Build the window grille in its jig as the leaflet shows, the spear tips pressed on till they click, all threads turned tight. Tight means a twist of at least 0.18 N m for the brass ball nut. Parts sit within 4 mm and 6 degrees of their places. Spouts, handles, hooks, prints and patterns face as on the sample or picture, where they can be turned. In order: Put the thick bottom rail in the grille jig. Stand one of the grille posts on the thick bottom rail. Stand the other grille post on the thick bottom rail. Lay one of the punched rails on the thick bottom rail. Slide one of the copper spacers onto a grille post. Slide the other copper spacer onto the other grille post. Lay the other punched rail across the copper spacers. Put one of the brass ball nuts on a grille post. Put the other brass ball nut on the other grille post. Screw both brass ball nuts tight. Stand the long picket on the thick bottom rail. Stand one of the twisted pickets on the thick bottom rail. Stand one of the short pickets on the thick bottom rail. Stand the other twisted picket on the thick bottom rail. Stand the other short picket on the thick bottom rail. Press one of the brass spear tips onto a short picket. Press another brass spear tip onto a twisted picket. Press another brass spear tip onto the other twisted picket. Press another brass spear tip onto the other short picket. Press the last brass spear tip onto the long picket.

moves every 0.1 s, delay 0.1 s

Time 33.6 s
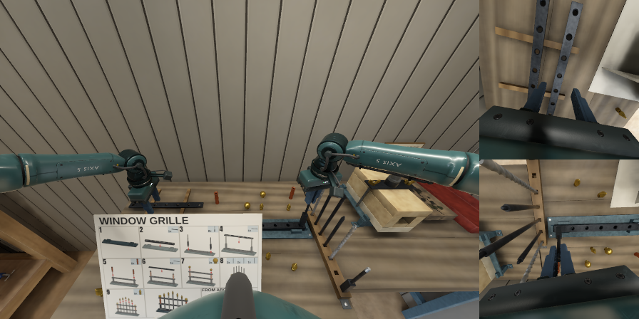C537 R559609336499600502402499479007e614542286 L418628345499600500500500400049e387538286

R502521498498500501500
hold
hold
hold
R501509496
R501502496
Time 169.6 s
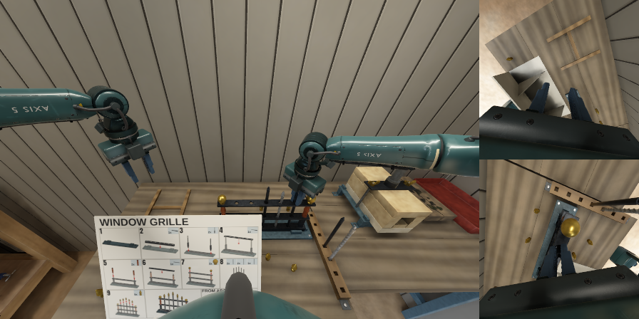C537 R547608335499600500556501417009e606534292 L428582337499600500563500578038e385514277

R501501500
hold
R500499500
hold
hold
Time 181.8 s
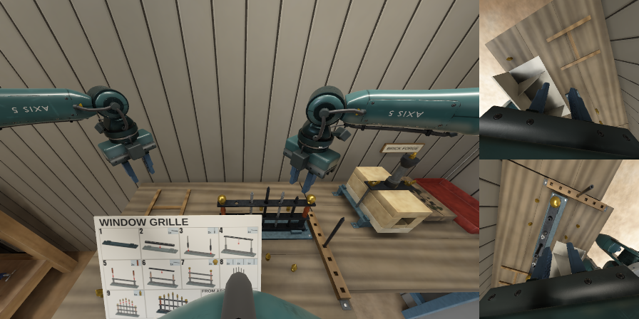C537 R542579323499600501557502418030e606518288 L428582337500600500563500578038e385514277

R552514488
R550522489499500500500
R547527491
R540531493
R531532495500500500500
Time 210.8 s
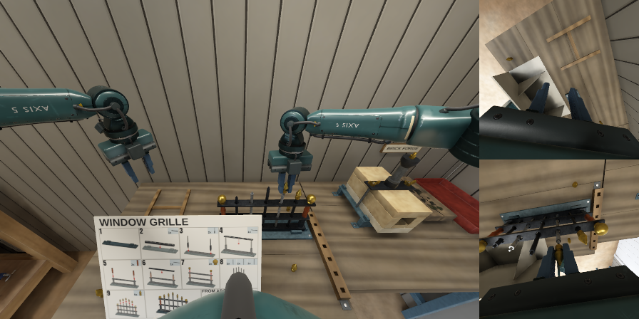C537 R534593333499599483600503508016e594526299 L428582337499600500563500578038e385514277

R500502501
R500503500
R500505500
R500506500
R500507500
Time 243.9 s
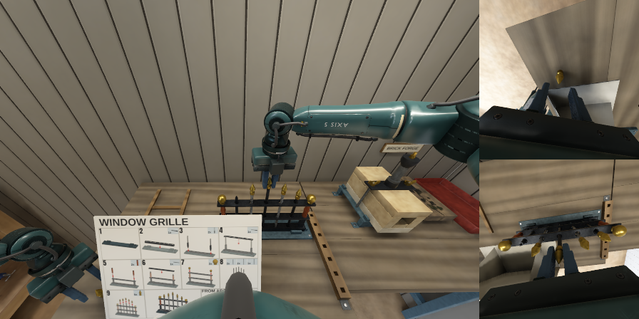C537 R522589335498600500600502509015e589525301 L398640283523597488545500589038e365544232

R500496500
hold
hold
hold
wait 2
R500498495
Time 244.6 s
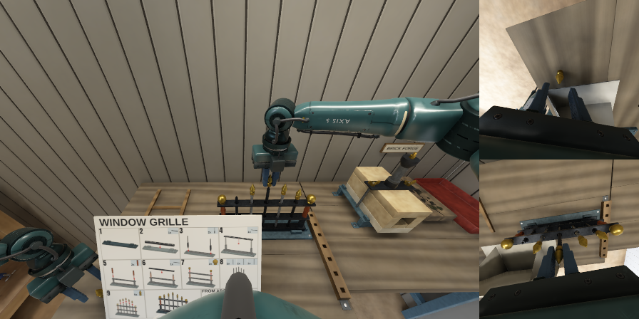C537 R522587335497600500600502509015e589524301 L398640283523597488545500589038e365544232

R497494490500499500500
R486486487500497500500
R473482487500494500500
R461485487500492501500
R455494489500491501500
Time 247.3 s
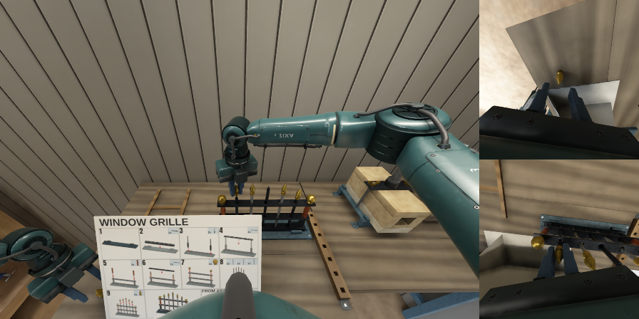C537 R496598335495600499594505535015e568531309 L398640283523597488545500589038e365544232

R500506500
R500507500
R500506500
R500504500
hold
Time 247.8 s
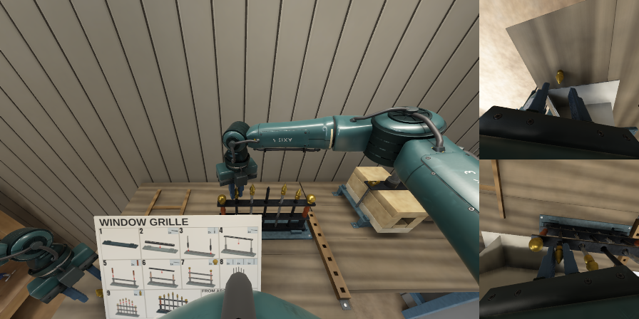C537 R496602335495600499594505535015e567532309 L398640283523597488545500589038e365544232

R500500500
hold
R500501500
R500505500
R500509500
R501511499
R501513499499500499500
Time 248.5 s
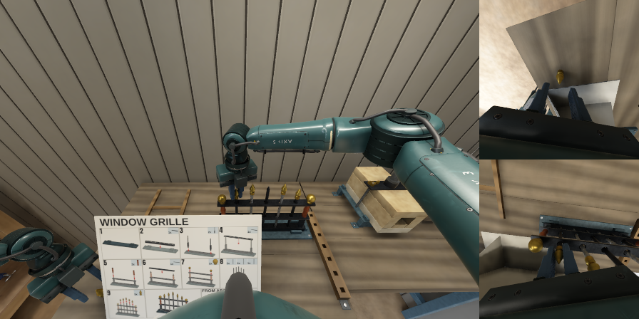C537 R496602335495600500594505535015e567533309 L398640283523597488545500589038e365544233

hold
hold
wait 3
R501507500
R500501501
R500497501
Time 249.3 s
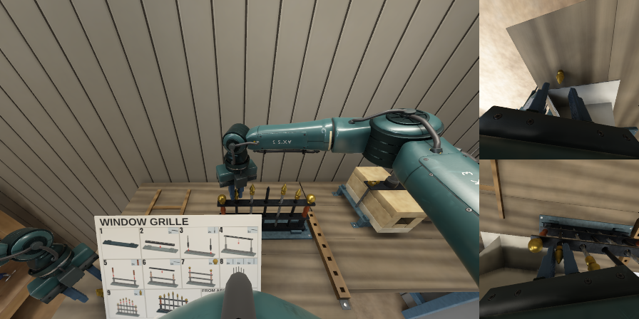C537 R496602335495600500594505534015e567533309 L398640283523597488545500589038e365544233

R500492501
R500489500
R500490500
R500494500
R500496501
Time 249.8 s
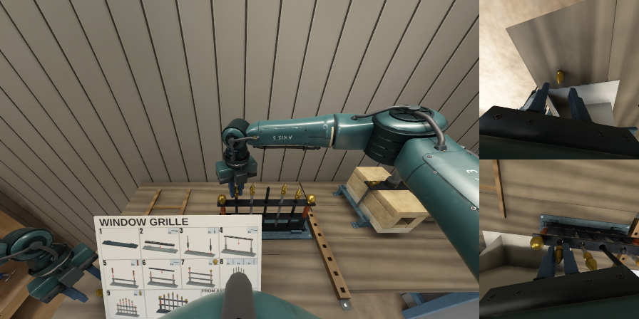C537 R496599335496600499594504535015e567531309 L398640283523597488545500589038e365544232

hold
hold
hold
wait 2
R500503500
R500506500
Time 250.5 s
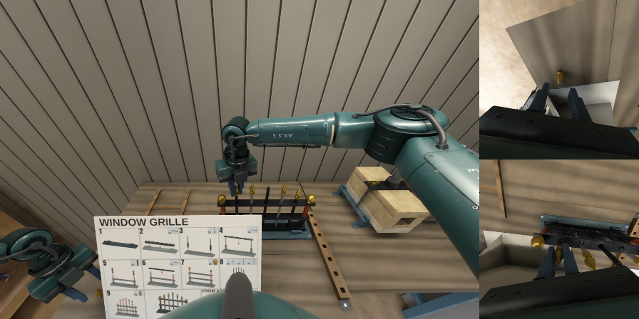C537 R496598335496600499594504535015e567531309 L398640283523597488545500589038e365544232

R500508500
R500508500
R500507500
R500506500
hold
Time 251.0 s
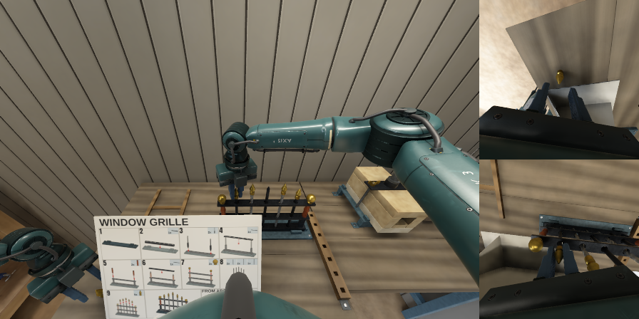C537 R496602335496600499594505534015e567533309 L398640283523597488545500589038e365544232

hold
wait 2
R500500500500500500515
R500499500
hold
hold
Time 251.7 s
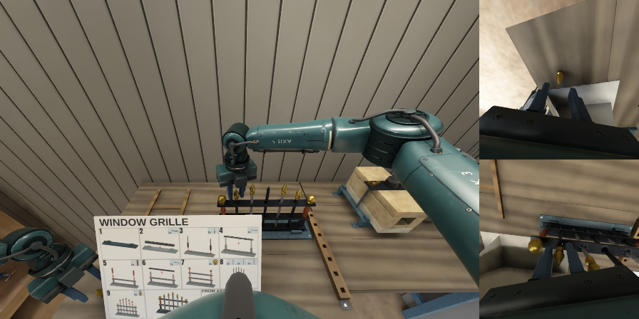C537 R496602335496600499594505534030e567533309 L398640283523597488545500589038e365544232

hold
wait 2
R500493500 L499507500500500501500
R500485500 L499514499
R500474501 L499523499
R500465500 L500527500
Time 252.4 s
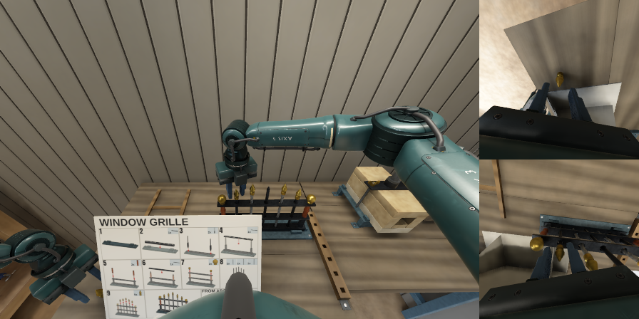C537 R496599335496600499594504535030e567531309 L398643283522597488545501589038e365543234

R502455499 L500523500e503504516
R505451496e505473494 L500516500500500500462e501506508
R509449491 L500508499
R513450486500500499500
R520455480
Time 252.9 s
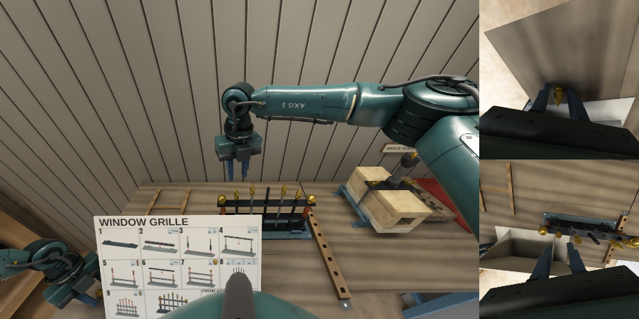C537 R498576333496600499594504535030e570519306 L398653283523597488545501589029e366545242

R524460476
R529466471
R532471468500500499500
R534476466
R536480465499500499500
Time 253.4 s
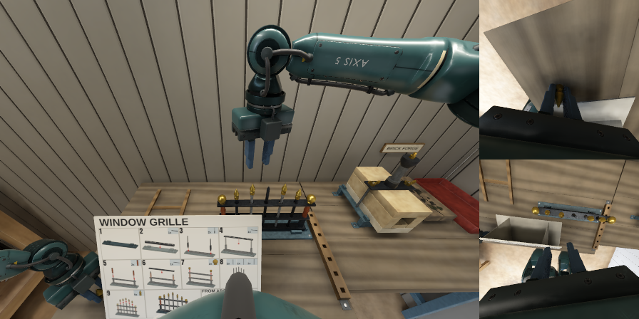C537 R512556320497600500594503535030e584509298 L398653283522597488546501589016e366545242

R537484463499500499500
R536487463
R534489466499500499500
R530491470e528499475
R523495477
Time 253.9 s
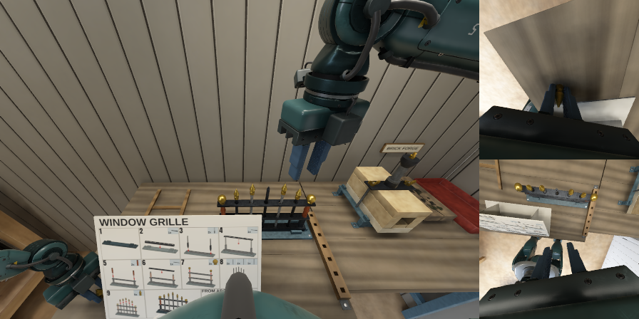C537 R530547301498600500594502535030e603508286 L398653283522597488545501589016e366545242

R514497485
R507498494
hold
R500501500
hold
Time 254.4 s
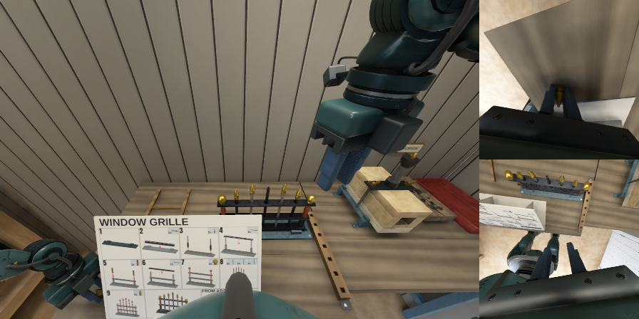C537 R537545294498600500594502535030e610508279 L398653283522597488546501589016e366545241

L500499500
L500493500
L500484500
L499471500
L499459500
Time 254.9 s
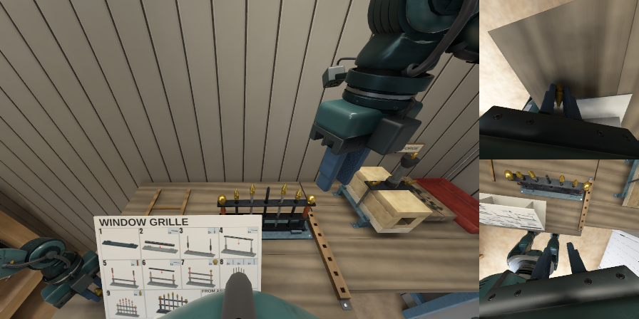C537 R537546294498600499594502535030e609508279 L398650283522597488546501589016e365545239

L500450501
L501445501
L501443502
L502443503
L507444505
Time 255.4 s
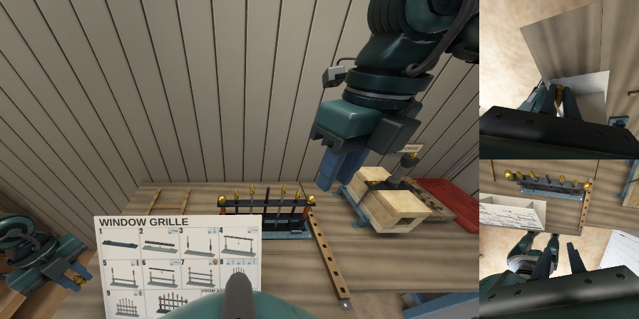C537 R537546294498600499594502535030e609508280 L397624284522597488545500589016e365541224

L512445508
L519448511
L526452513
L534458516
L540464518
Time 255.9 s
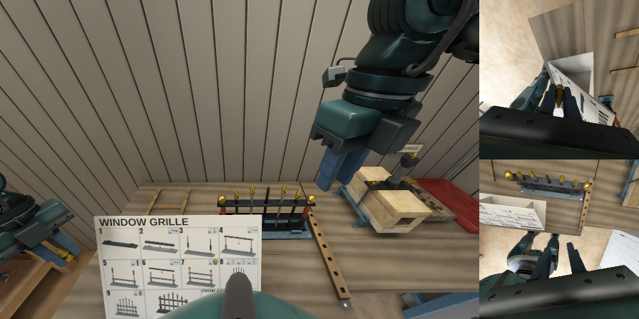C537 R537546294498600499594502535030e609508280 L405596288522597488545501589016e365541225

L545472519
L548478520
L550483520e509490551
L552486521e513487553
L552489521
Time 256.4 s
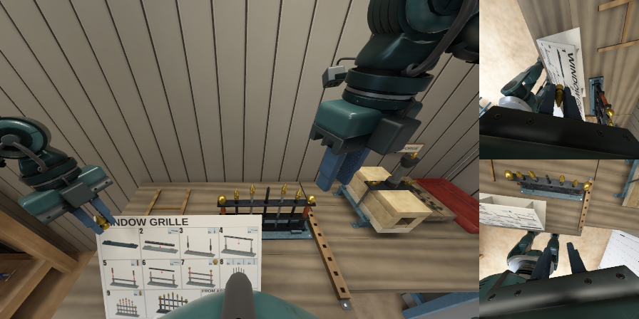C537 R537546294498600499594502535030e609508280 L428582298522597488545501589016e367538249

L553492520
L553494519
L553496519
L553498520
L554499520
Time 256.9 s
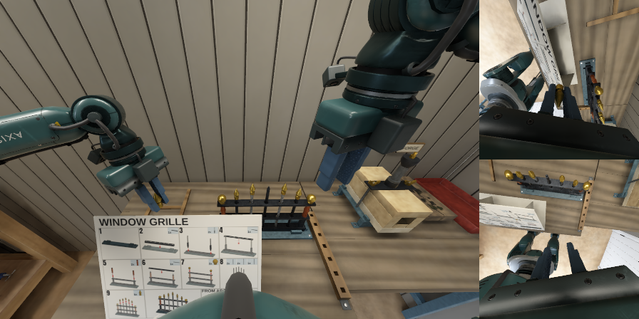C537 R537545294498600499594502535030e609508280 L456578309522597488545501589016e380532277

L554500519
L553502519
L553503519
L553504519e546496527
L553505519
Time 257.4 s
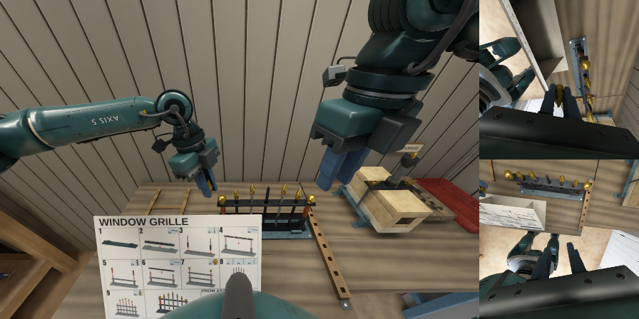C537 R537546294498600499594502535030e609508280 L484578319522597488545501589016e403530298

L553506519
L553509518
L552510518
L547512517
L541514515
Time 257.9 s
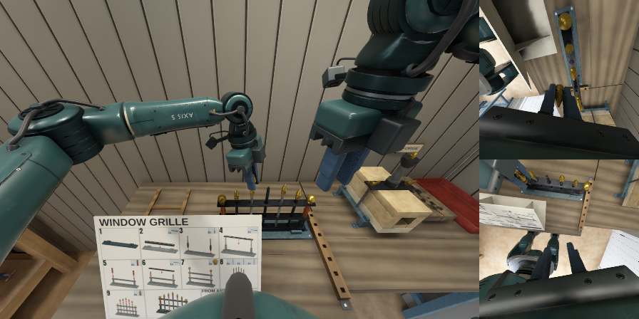C537 R537546294498600499594502535030e609508280 L513582328522597488545501589016e430530308

L528514511
L516513507
L505508504
hold
hold
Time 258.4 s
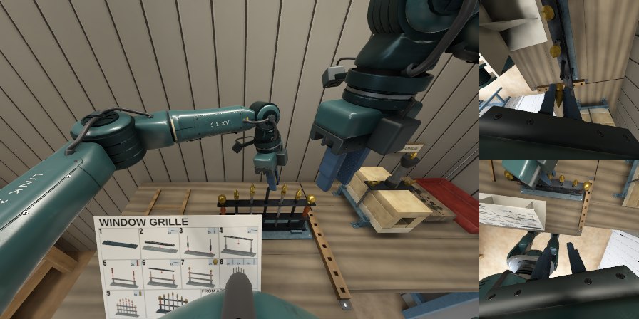C537 R537546294498600499594502535030e609508280 L526588333523597488545500589016e445534309

hold
L500500500
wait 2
L498500501501500500500
L495500503502500499500
L493499504502499499500
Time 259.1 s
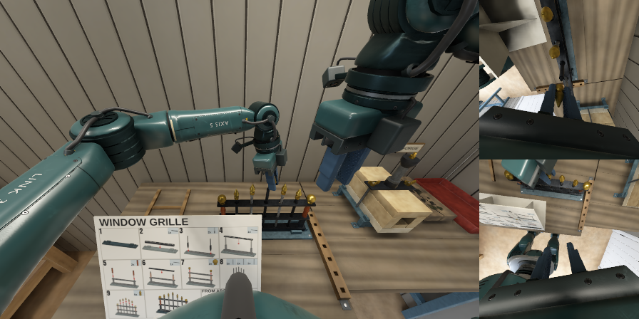C537 R537546294498600499594502535030e609508280 L525588333523597489545499589016e444534309

L494499504
L496500502
L499502501501500500500
L500503500
L500504500
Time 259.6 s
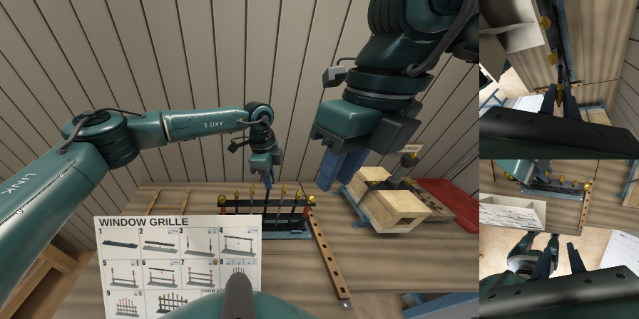C537 R537546294498600499594502535030e609508280 L523589334524597491544497590016e442534309

L500506500
L500507500
L500507500
L500506500
L500504500
